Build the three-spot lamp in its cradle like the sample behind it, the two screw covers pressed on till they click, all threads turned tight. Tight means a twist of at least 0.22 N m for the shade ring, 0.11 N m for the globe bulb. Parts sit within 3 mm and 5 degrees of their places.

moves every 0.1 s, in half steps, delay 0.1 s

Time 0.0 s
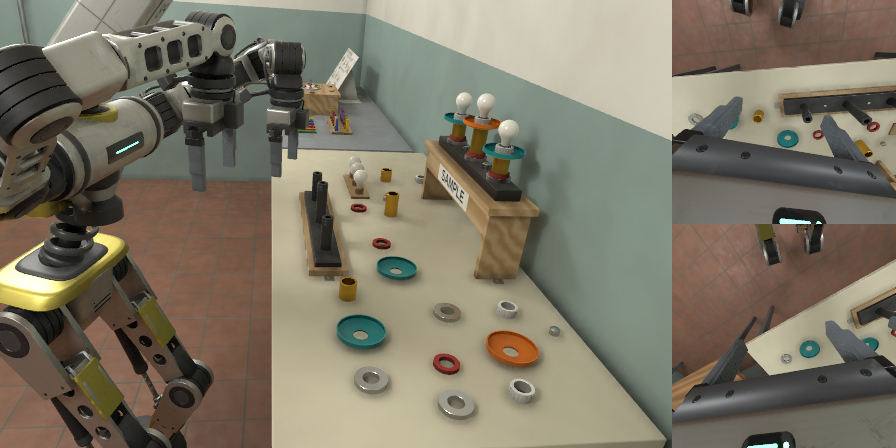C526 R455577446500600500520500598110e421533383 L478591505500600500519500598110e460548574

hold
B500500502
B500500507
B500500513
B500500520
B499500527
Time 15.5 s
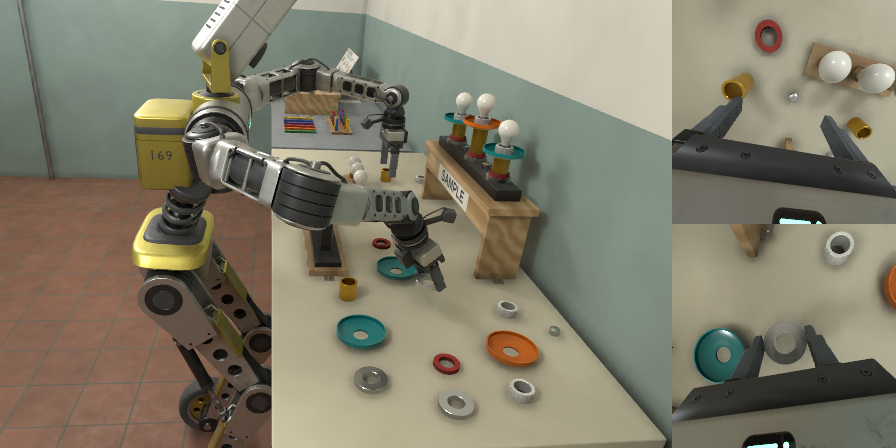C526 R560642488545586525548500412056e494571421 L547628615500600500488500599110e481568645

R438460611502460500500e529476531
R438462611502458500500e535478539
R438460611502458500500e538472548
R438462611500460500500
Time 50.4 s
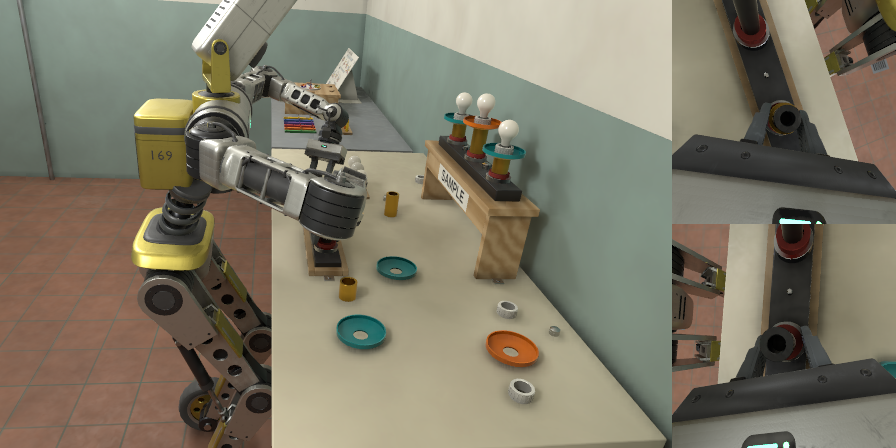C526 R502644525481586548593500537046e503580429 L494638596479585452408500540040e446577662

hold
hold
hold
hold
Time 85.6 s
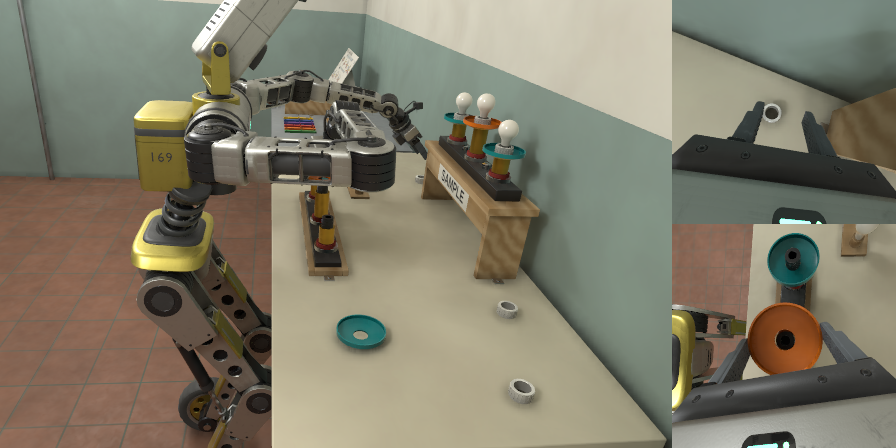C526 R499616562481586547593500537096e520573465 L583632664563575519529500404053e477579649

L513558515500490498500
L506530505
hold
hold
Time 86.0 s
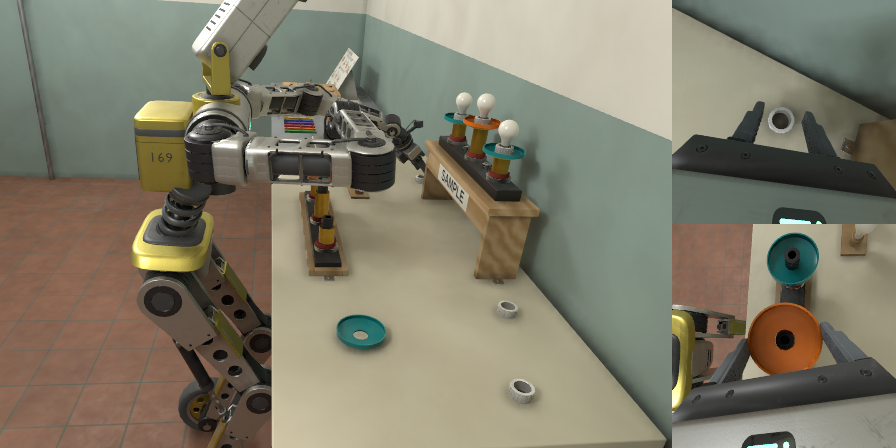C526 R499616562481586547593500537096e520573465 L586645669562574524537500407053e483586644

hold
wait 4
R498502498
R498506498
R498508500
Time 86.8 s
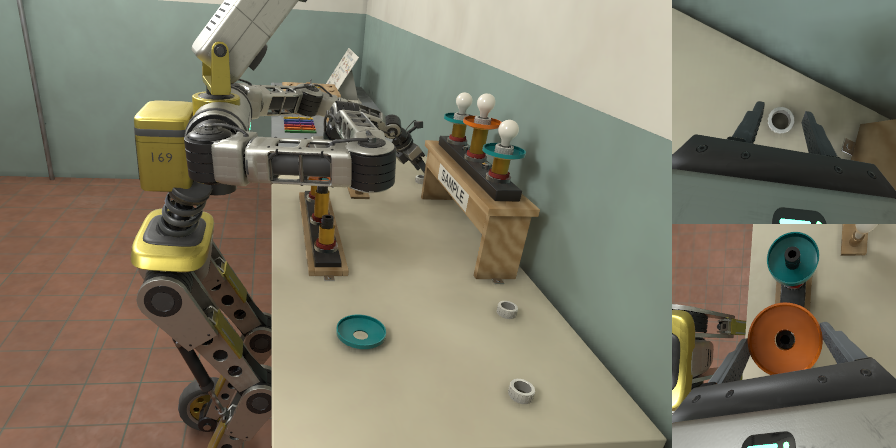C526 R499617562481586547593500537096e520573465 L586645669562574524537500407053e483586644

R500508500
R500510500
R500512500
R500508500
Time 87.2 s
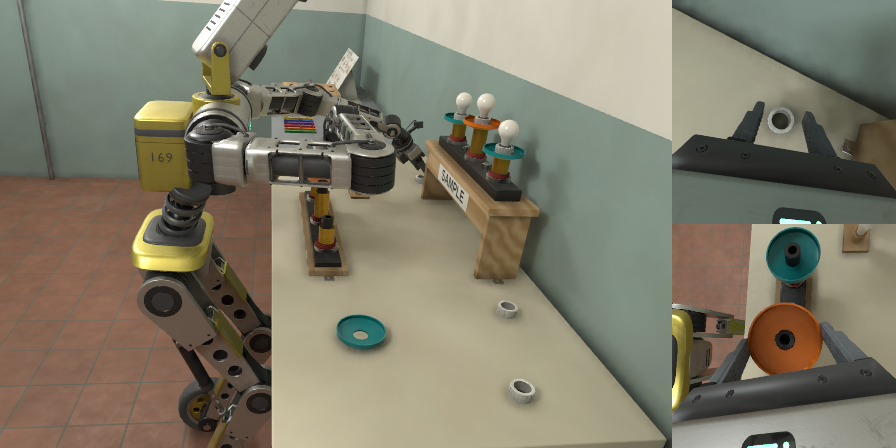C526 R499619562481586547593500537096e520575464 L586645669562574524537500407053e483586644

hold
hold
R500516500 L500514500
R500530500 L500526500
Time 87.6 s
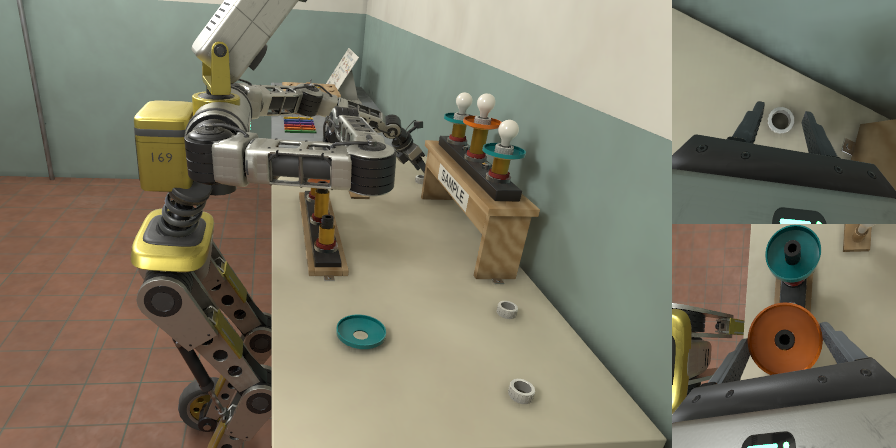C526 R499620562481586548593500537096e520575464 L586645669562574524537500407053e483586644

R500528500 L500532498
R500514500500500500514 L500524500
L498516500
L498510500
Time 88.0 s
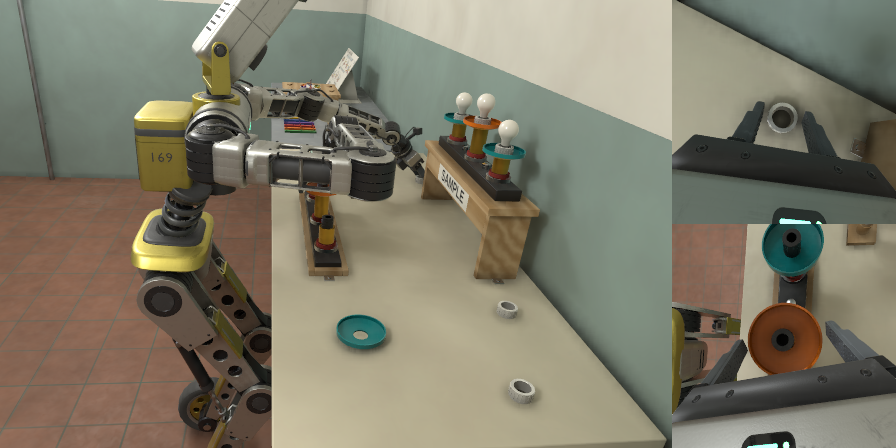C526 R499625562481586548593500537110e520578464 L586651669562574524537500407053e484588643

L500504500
hold
hold
L500500500500500500472
hold
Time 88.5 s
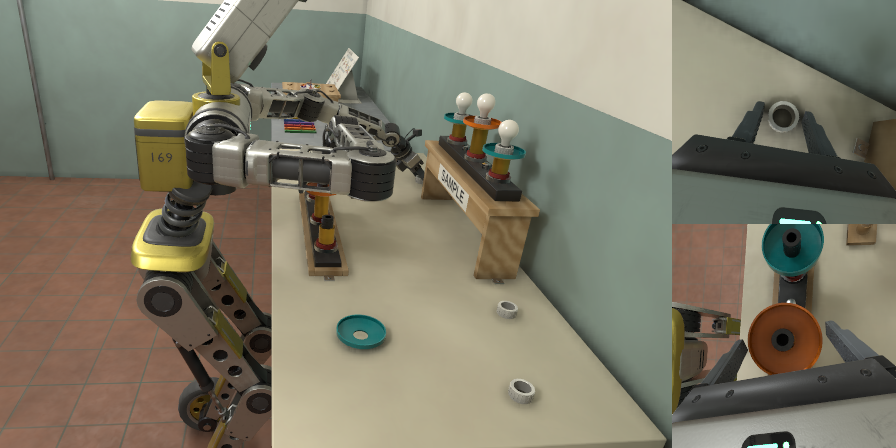C526 R499625562481586548593500536110e520578464 L586652668562574524537500407053e484589642

hold
hold
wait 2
R500476500 L498472498500502500500
R500454496500498500500 L493438491500504500500
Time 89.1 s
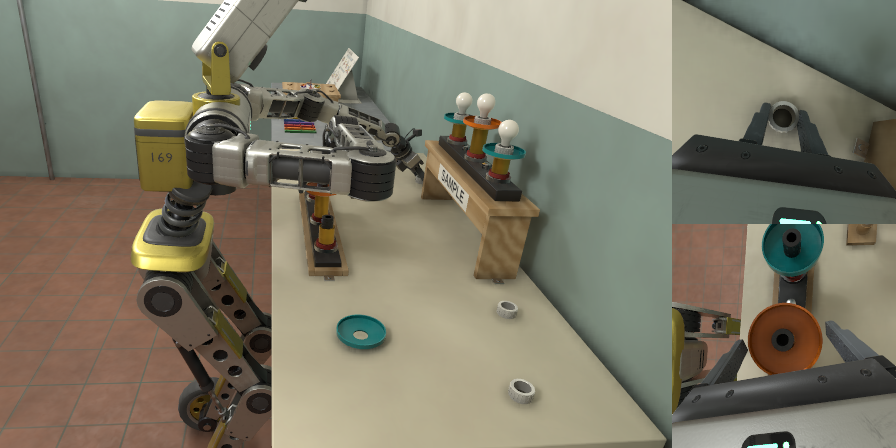C526 R499624562481586547593500537110e520577464 L586652668562574524536500407038e483588643

R504452478500492500500 L482406476500512500500
R508466455502482500500 L471392461500522500500
R513490421500468500500 L466382449500528500500
R515512395500458500500 L461382442500530500500
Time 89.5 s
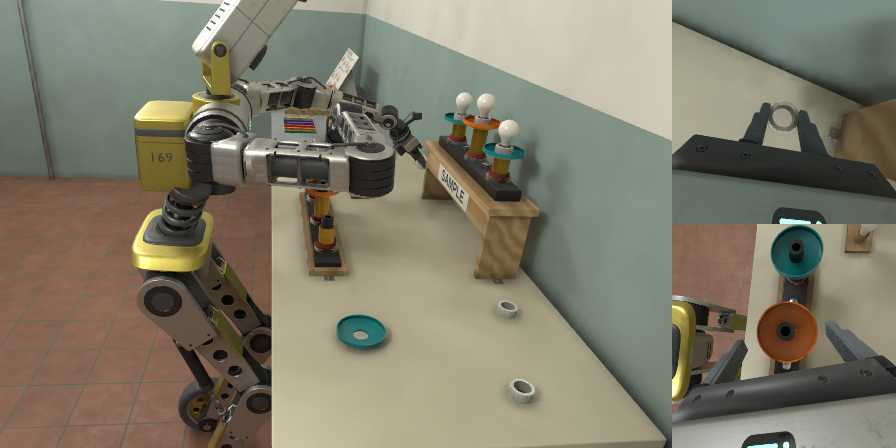C526 R500616557478586547591500543110e519575460 L582634664564574519528500404038e476580650

R519526383500452502500 L459382440500530502500
R521532379500450502500e461526420 L459388442500532502500e460462518
R521534377500450500500e458518428 L461410442498532500500
R521536375500450500500e459518440 L459436440498532500500
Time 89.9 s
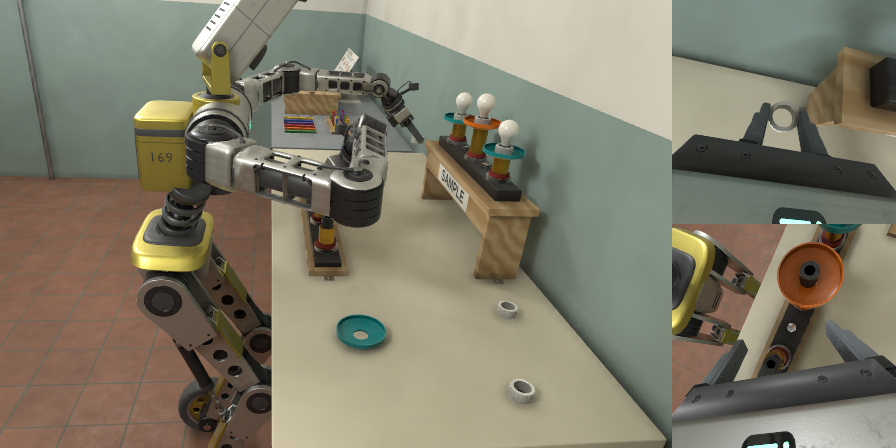C526 R504620533464585537571500570110e512581442 L574610652567574505507501400038e465572656

R523538376498450500500e461514446 L445470425500540502500
R523536376498450500500e462508452 L430492405500552500500
R523536376498450500500e465506461 L419508392500558500500
R523534376498450500500 L414514386498562502500
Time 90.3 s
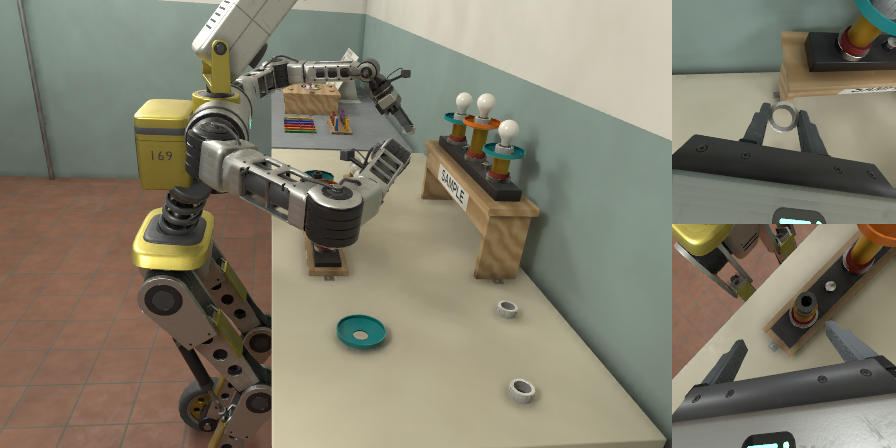C526 R509628504452585520537499593110e501584428 L560601633565574482472501404038e454571660

R525536374498450500500 L412516384498564502500
R525536374498450500500 L410518385500564502500
R525536374498450500500 L408516385500562500500
R527536376498450500500 L408516387498562502500
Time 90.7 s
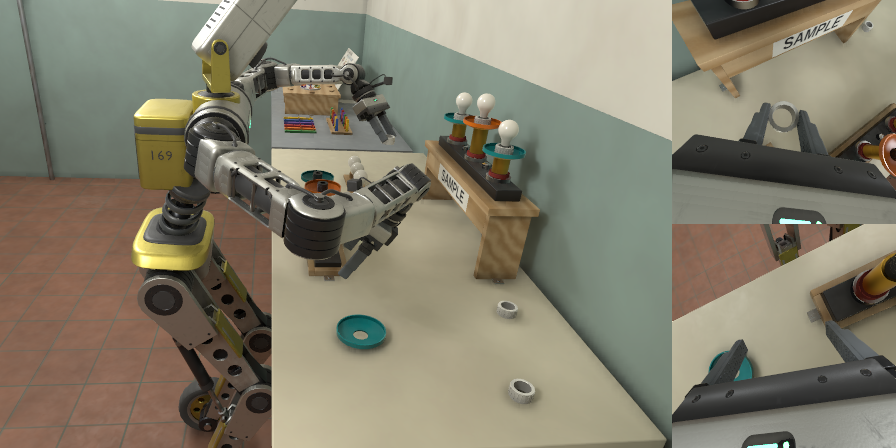C526 R514635480448586504506499600110e496585423 L543604611552575458436501423038e449573661

R527538382498452500500 L408516387498564502500
R526542392498458500500 L408518389500564502500
R519540417498468500500e485500489 L406516389500564500500
R513534449498480498500e492500495 L405516391498562500500e539494487
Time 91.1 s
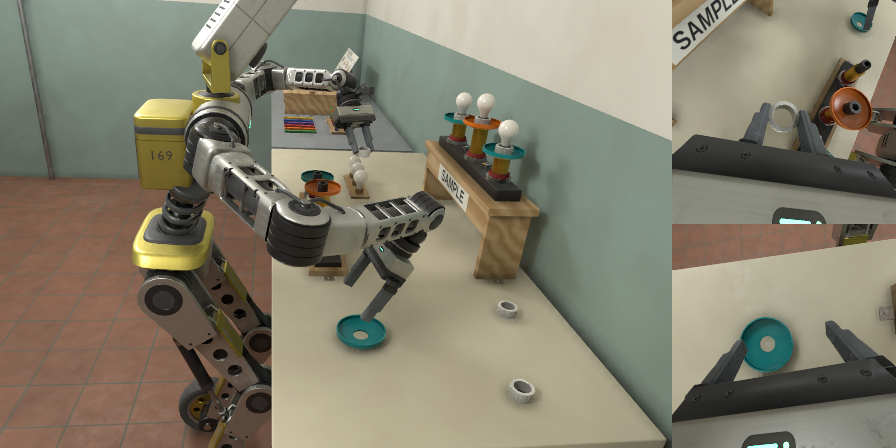C526 R519642456450585487472499596110e491586418 L524608587528575440409501459038e449574661

R506520476498490498500e498496498 L409520395498560502500
Re500500500 L416522406500556502500
R502502500 L436526430500542502500
L460526456498526500500
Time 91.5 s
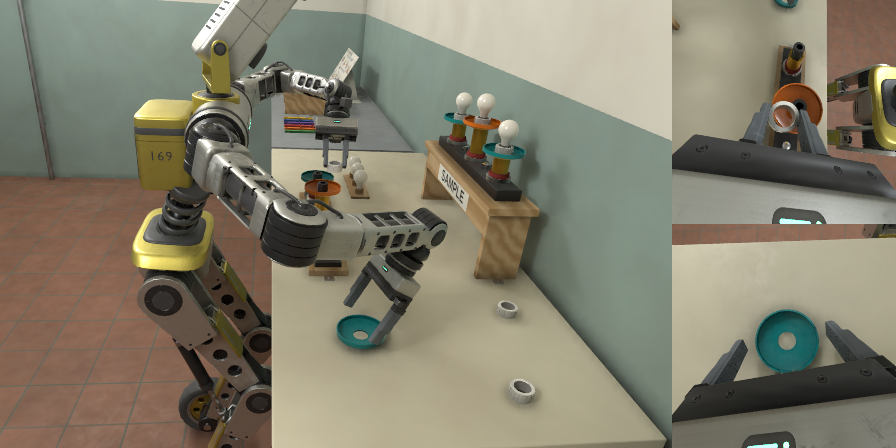C526 R521647449452586481463499593110e490586418 L504612565498575434400500503038e460574658

L480518480498512500500
L495506493500504500500
hold
hold
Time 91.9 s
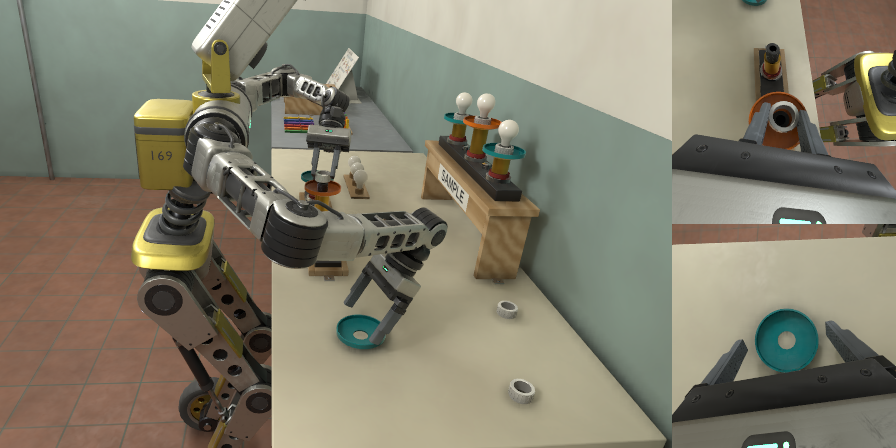C526 R521647449452586481463500593110e490586418 L499615559490574434401500515038e465575656

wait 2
L500502502
L500506502
L500508502
L500508502
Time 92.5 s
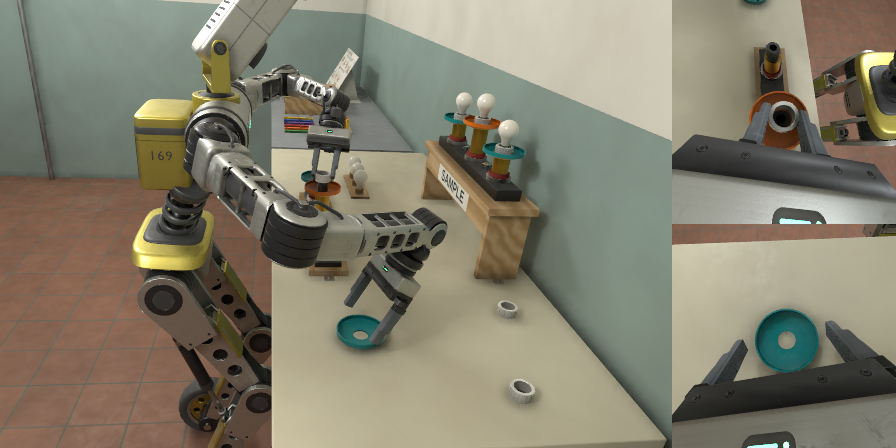C526 R521647449452586481463500593110e490586418 L499616559490574434401500515038e465575656

L500510500
L500512500
L500508500
hold
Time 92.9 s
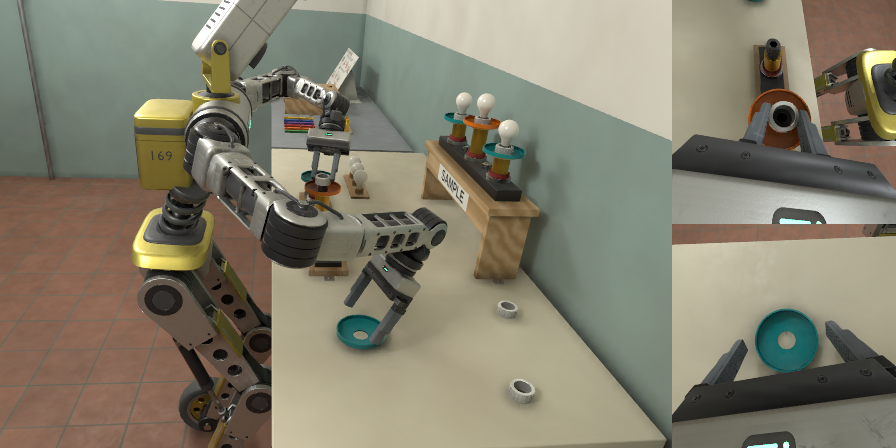C526 R521647449452586481463500593110e490586418 L499618560490574434401500515038e465576656

hold
R500512500 L500512500
R502524500 L500522500500500500513
R502528500 L500516500
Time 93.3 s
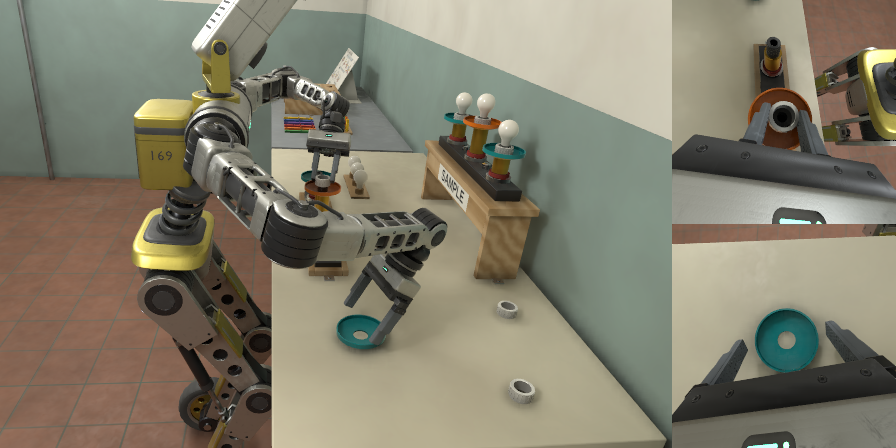C526 R521648449452586481463500593110e490586418 L499619560490574434401500515038e465576656

R500524500
R498516500
R500508500
R500504500
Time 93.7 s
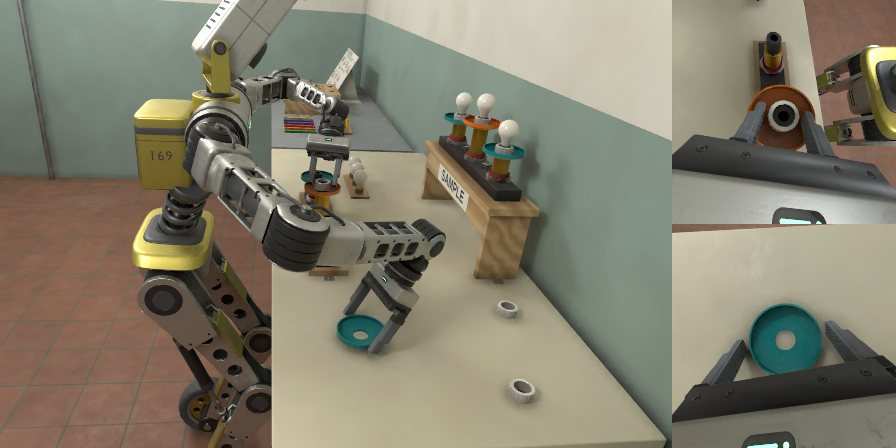C526 R521653449452586481463500593110e490588419 L499621560490574434401500515051e465577656

hold
R500500500
R500498500500500500468
hold
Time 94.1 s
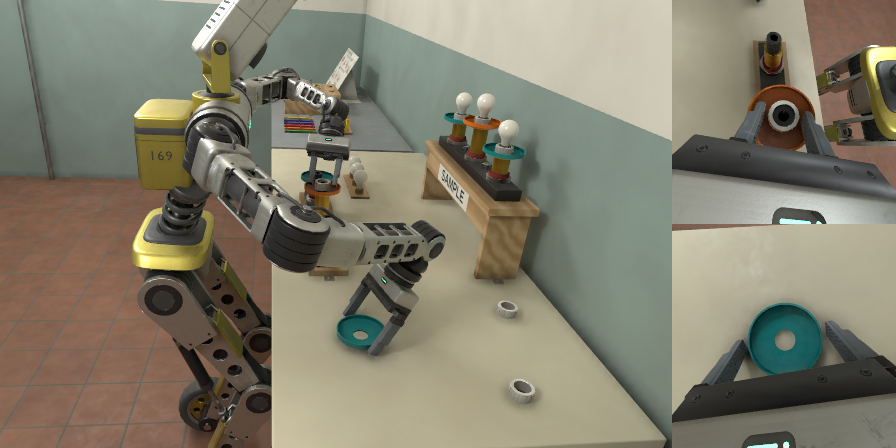C526 R521654449452586481463500593110e490588419 L499621560490574434401500515051e465577656

R500500500
hold
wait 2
L502502502520476500500e509466493
L502504504540450502500
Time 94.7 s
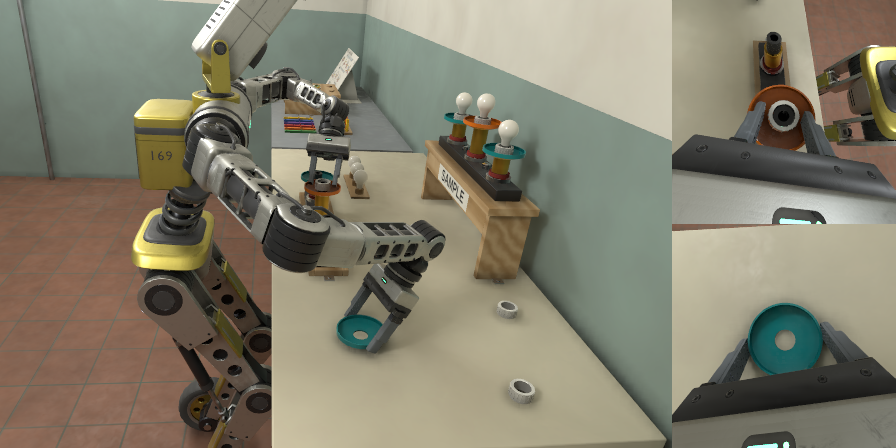C526 R521653449452586481463500593097e490588419 L499622560491575435401500513051e465575656

L502502504550440502500
L502504504551434509500
L504504504553430515500
L502504504550422523500
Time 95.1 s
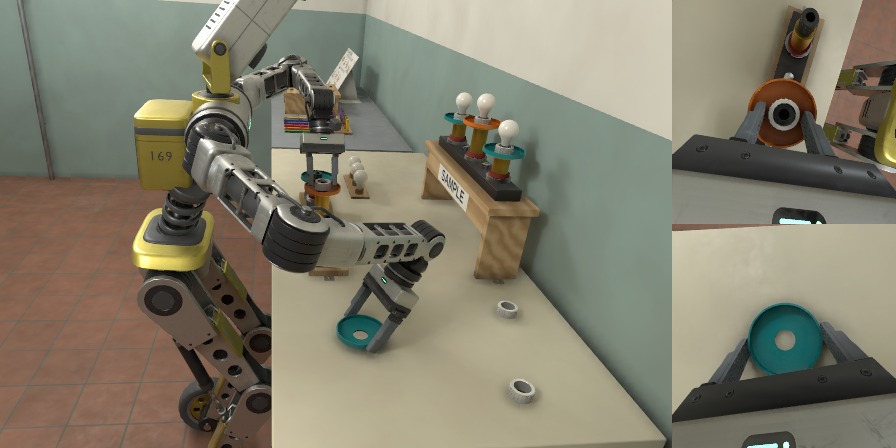C526 R521653449452586481463500593097e490588419 L499622560509592463403499474051e474565650

L500504502547412530500e577440403
L498504502532398529500
L498502502513388515500
L498500502502384504500e497476488
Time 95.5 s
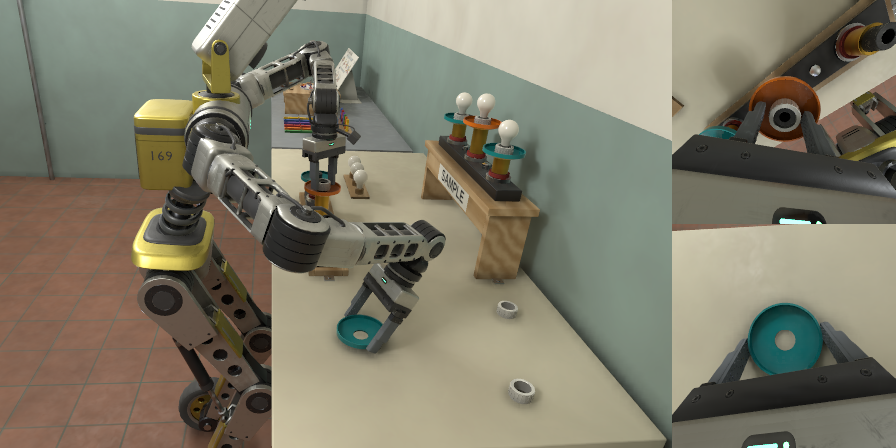C526 R521653449452586481463500593097e490588419 L499623561501600499439500421051e489553632

L498500500500382500500
L500500498500382500500
L500500500500382500500
L500500500500382500500
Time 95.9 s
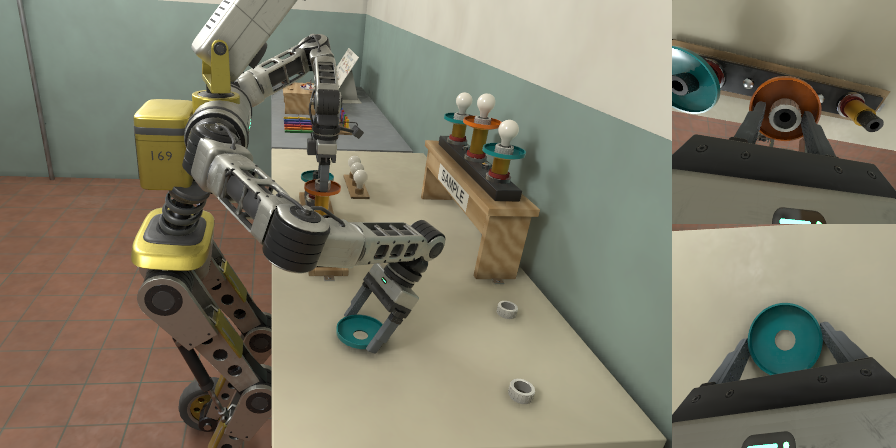C526 R521653449452586481463500593097e490588419 L499623561500600500521500402051e488548630

L500500500500384500500e491470489
L500500500500384500500e487460483
L500498500500382500474
L500500500500414500500
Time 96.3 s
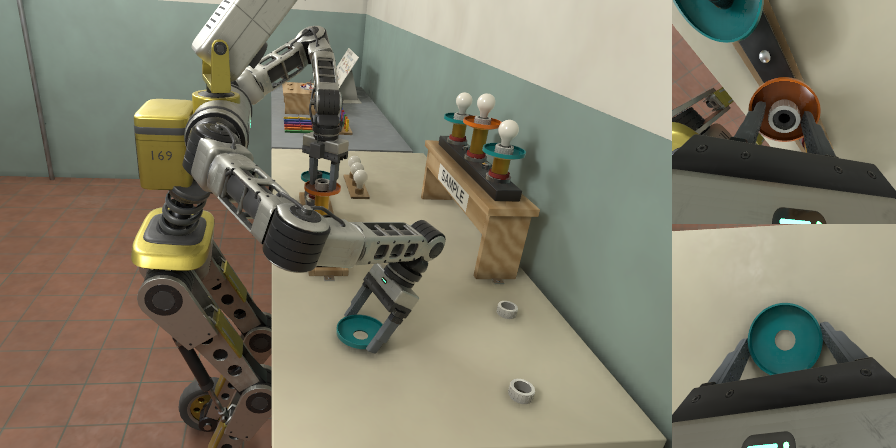C526 R521653449452586481463500593097e490588419 L499623561500600500588500452051e487542627

L500500500
L500500500500526500500
L500500500500580500500
L500500500500612500500e507522509
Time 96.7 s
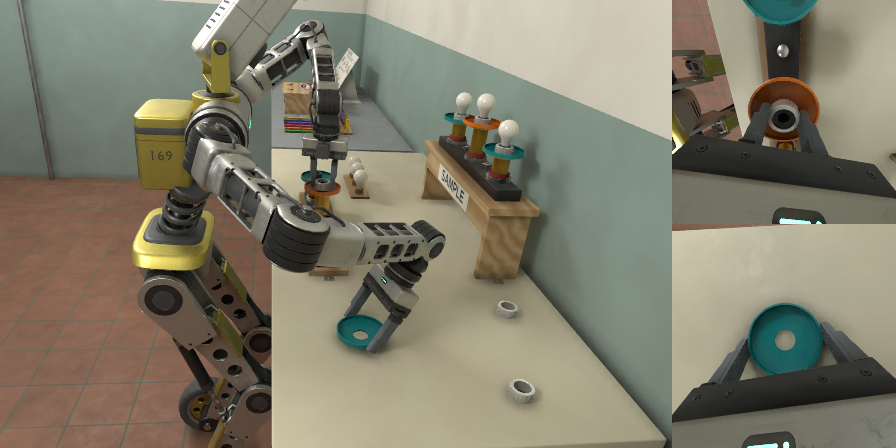C526 R521653449452586481463500593097e490588419 L499623561500600500596500472038e486542627

L500500500500620500500
L498500500500620500500
L498500500500620500500
L498500502500622500500e505520509
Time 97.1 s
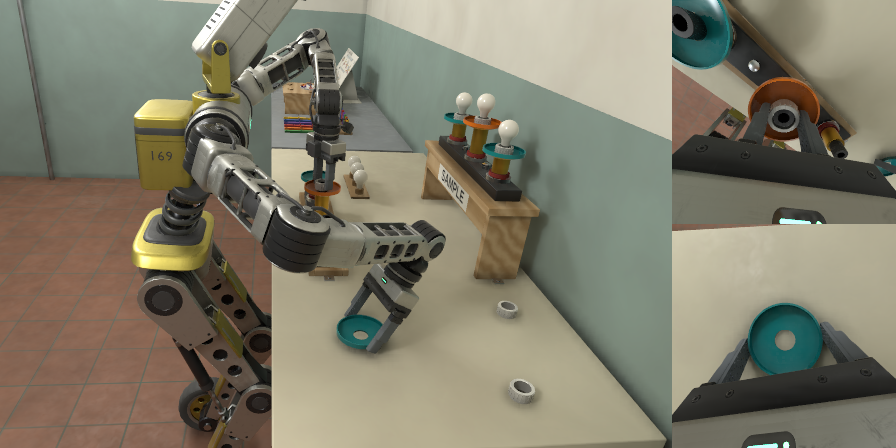C526 R521653449452586481463500593097e490588419 L499623561500600500539500408038e488547629

L498500502500622500500
L498500502500622500500
L498500502500620500500e503518508
L498500502500620500500
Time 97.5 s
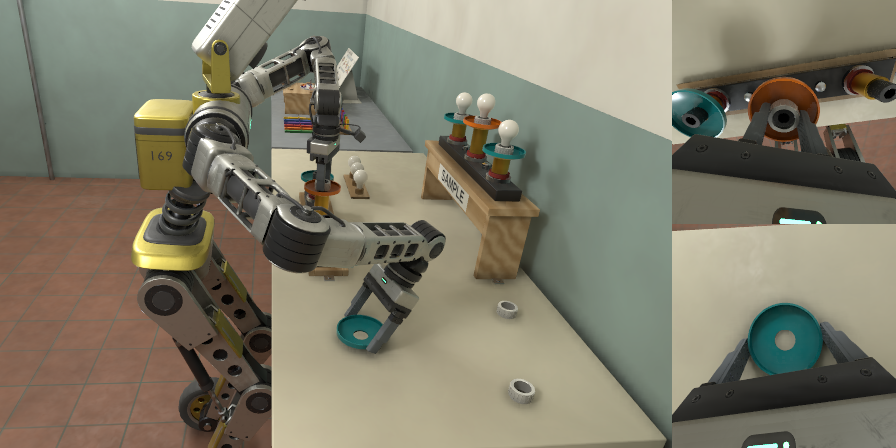C526 R521653449452586481463500593097e490588419 L499623561500600500463500407038e489550630

L498500504500622500500
L500500504500622500500
L500500504502620500500e504514504
L500500504502620500500
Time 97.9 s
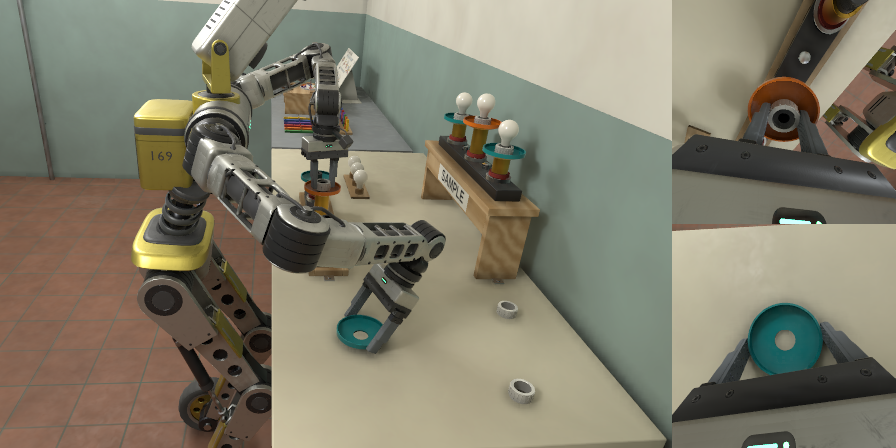C526 R521653449452586481463500593097e490588419 L499623561500600499404500471038e490555631

L500500504502622500500
L502500504500622500500e502514504
L502500504500620500500
L502500504502620500500
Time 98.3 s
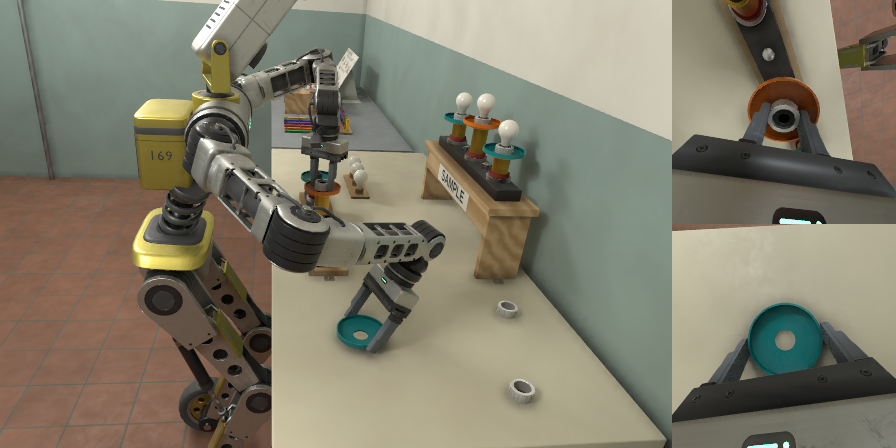C526 R521653449452586481463500593097e490588419 L499623561500600499418500557038e491558632

L502500504502622498500e502512504
L504500504500622498500
L504500502500620500500
L504500502500620500500e502512500
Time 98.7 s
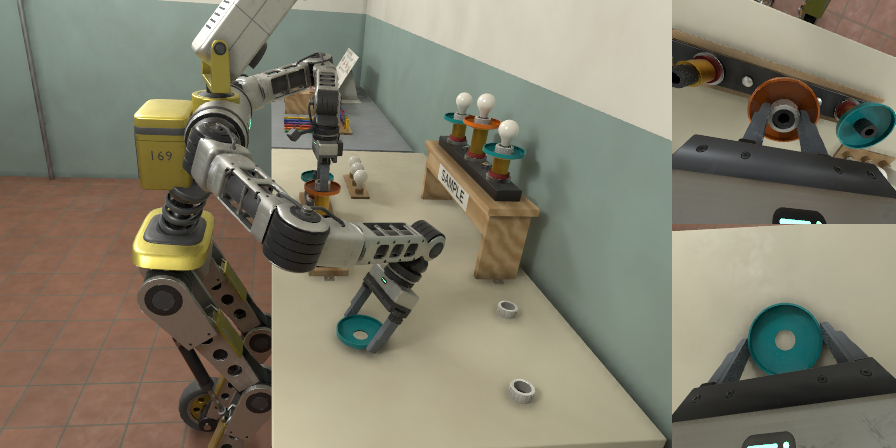C526 R521653449452586481463500593097e490588419 L499623561500600500493500600038e491561633

L502500502500620498500
L502500500500622498500
L502500500500622500500e502508502
L502500500500590500500
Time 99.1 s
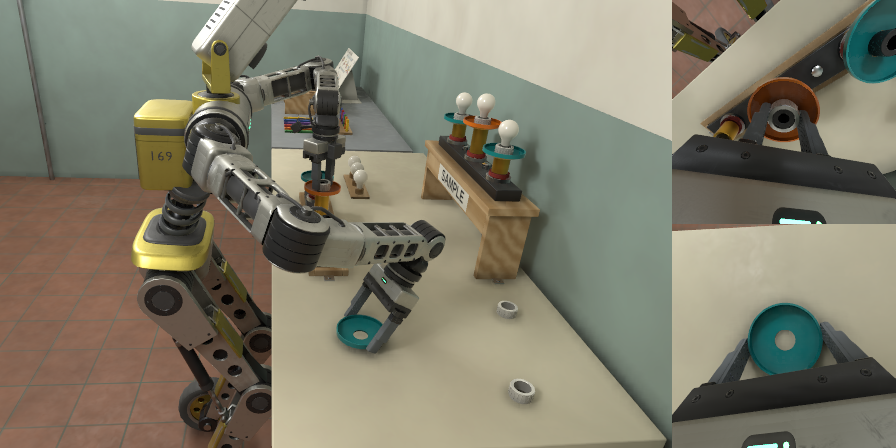C526 R521653449452586481463500593097e490588419 L499623561500600500581500559038e492565633

L502500500500542500500
hold
hold
L502500500500498500513
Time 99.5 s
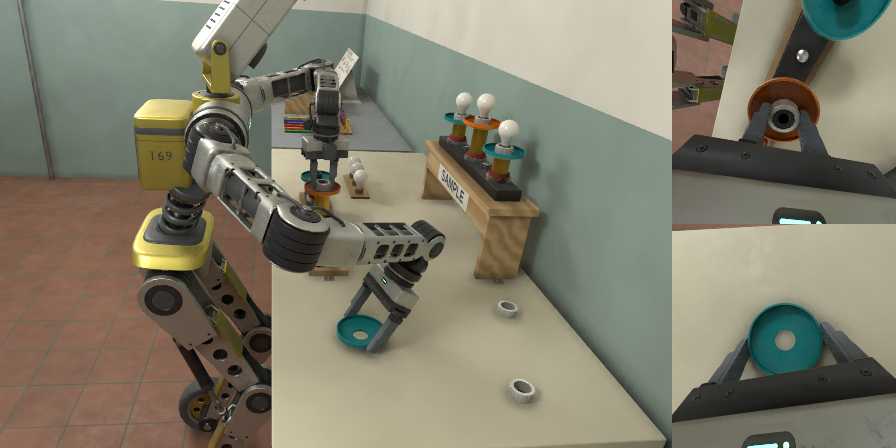C526 R521653449452586481463500593097e490588419 L499623561500600500594500533038e492565633

L502500500500496500500
L500500500500486500500
L498500500500446500500
L498500500500404500500
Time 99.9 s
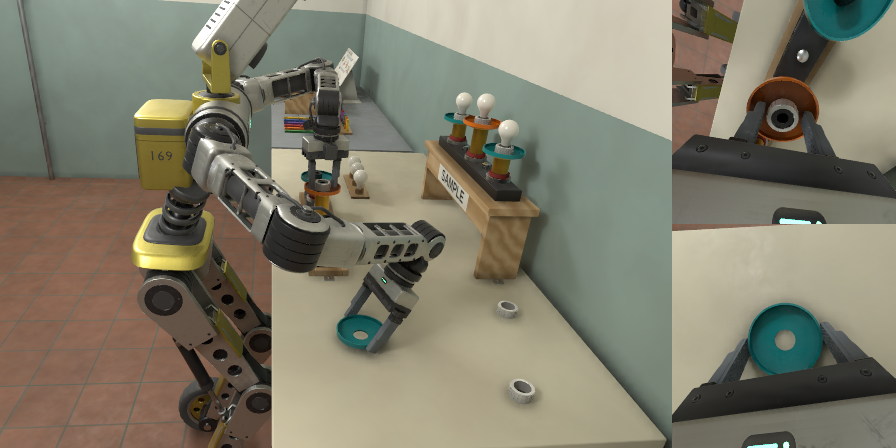C526 R521653449452586481463500593097e490588419 L499623561500600500593500537051e492565633

L500500500500384500500e498488498
L500500500500380500500
L500500500500378500500
L500500500500378500500e498486496
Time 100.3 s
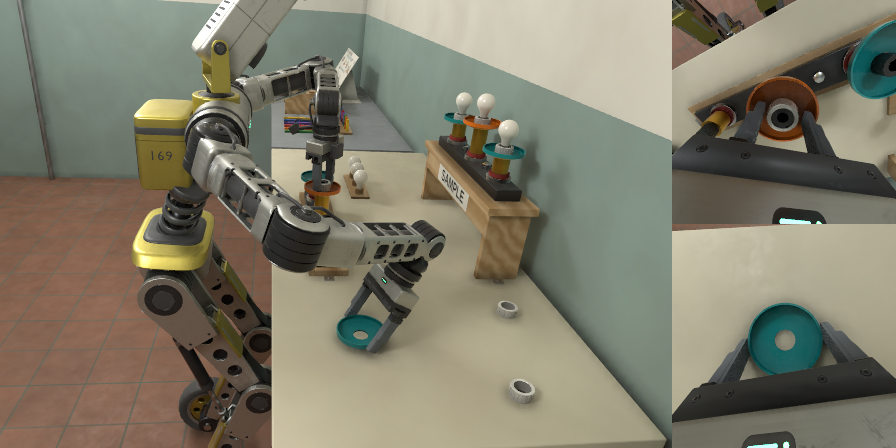C526 R521653449452586481463500593097e490588419 L499623561500600500539500592051e492563633

L500500500500380500500
L500500500500380500500e496482498
L500500500500378500500
L500500500500378500500
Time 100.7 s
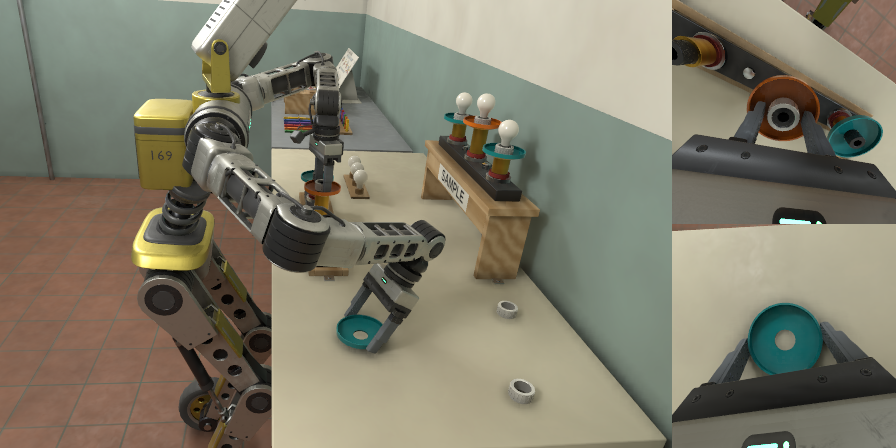C526 R521653449452586481463500593097e490588419 L499624561500600500453500588051e491560632

L500500500500380500500e496482498
L500500500500380500500
L500500500500380500500
L500500500500378500500e494480497
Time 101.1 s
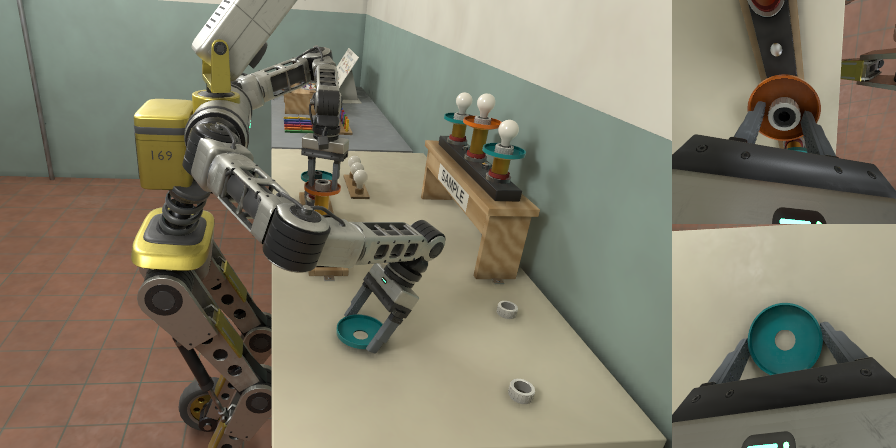C526 R521653449452586481463500593097e490588419 L499623561500600500402500518051e491556632

L500500500500378500500
L500500498500380500500
L500500500500380500500
L500500500500380500500e495478493
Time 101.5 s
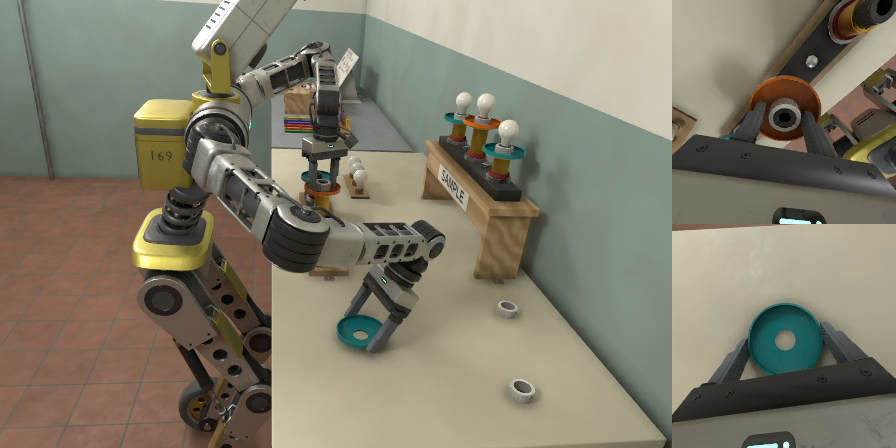C526 R521653449452586481463500593097e490588419 L499624561500600500424500435051e490553631

L500500500500380500500
L500500500500378500500
L500500500500378500500
L500500500502380500500e493472489
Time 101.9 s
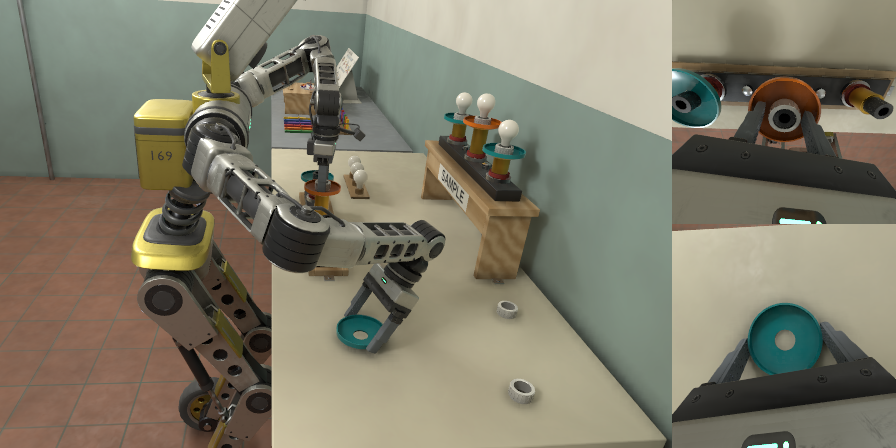C526 R521653449452586481463500593097e490588419 L499624561500600500504500400051e489549630

L500500500502380500500
L500498500500378500500
L500500500500378500500
L500500500500388500474
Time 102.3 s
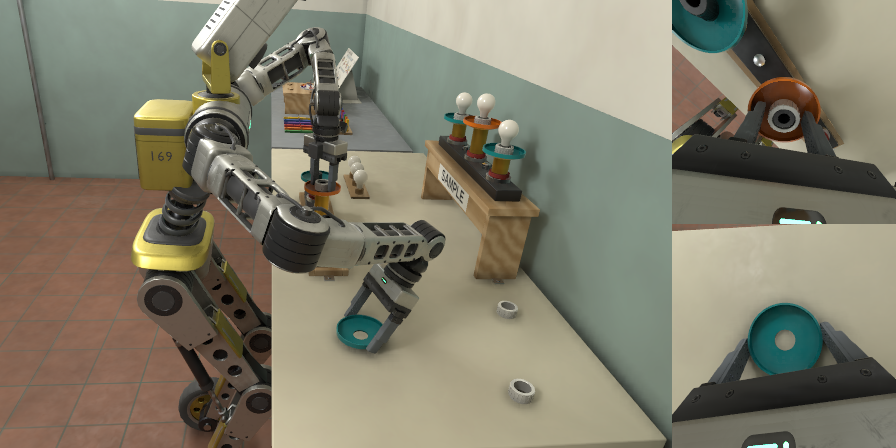C526 R521653449452586481463500593097e490588419 L499623561500600500580500441051e487544628

L500500500500432500500e495480491
L500500500500488500500
L500500500500550500500
L500500500500596500500
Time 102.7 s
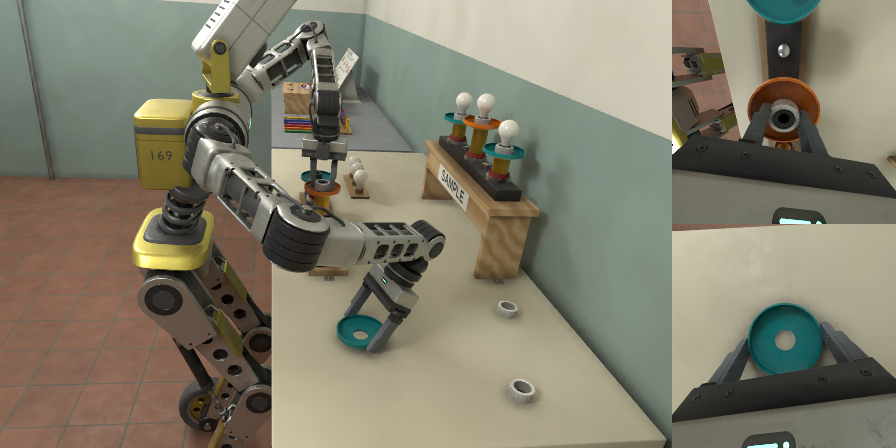C526 R521653449452586481463500593097e490588419 L499624561500600500599500486038e486540626

L500500500500616500500
L500500500500620500500
L500500500500622500500e505520509
L500500500500622500500
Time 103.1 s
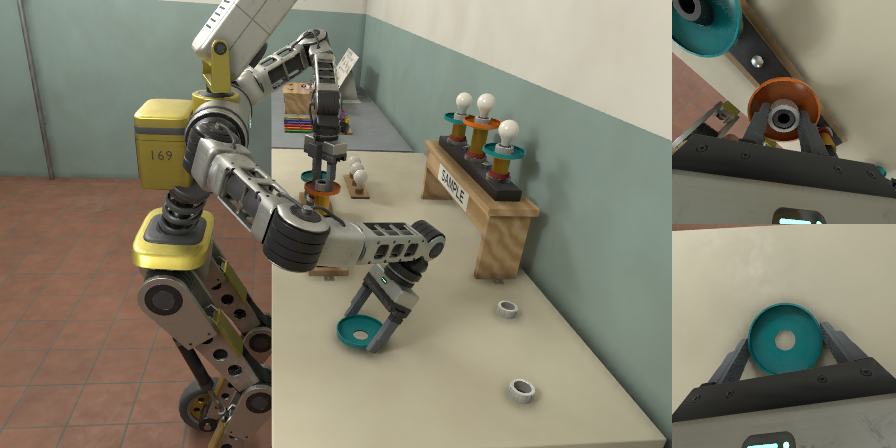C526 R521653449452586481463500593097e490588419 L499624561500600500561500420038e488546629

L498500502500622500500
L498500502500620500500
L498500502500620500500e504518504
L498500502500622500500
